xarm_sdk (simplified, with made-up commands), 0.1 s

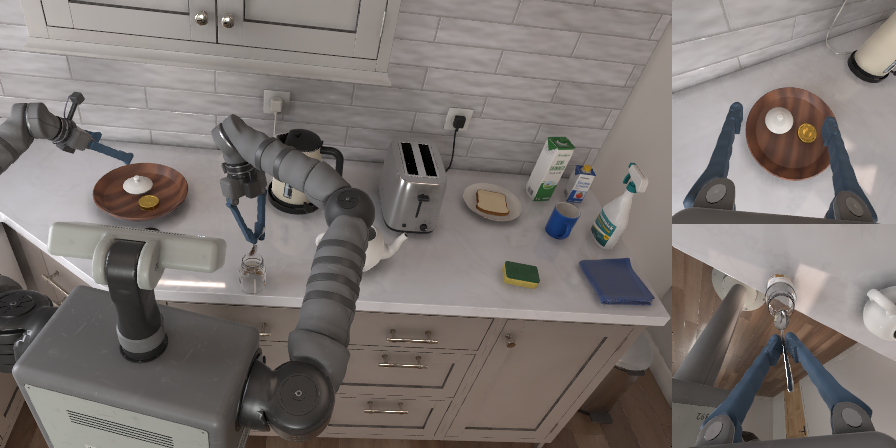R 499 -24 187, -21 -29 -93, 80 -60 0, 5. L 715 460 183, 68 -33 -65, -43 -90 0, 124. Camera -408 -293 1085, 75 7 -66, 20 -97 12
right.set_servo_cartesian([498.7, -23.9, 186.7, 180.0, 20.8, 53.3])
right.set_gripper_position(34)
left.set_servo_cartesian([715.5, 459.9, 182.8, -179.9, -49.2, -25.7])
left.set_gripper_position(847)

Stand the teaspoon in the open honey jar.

right.set_servo_cartesian([500.1, -24.2, 177.7, 180.0, 20.7, 53.3])
right.set_gripper_position(38)
left.set_servo_cartesian([715.4, 459.8, 182.8, -179.9, -49.2, -25.7])
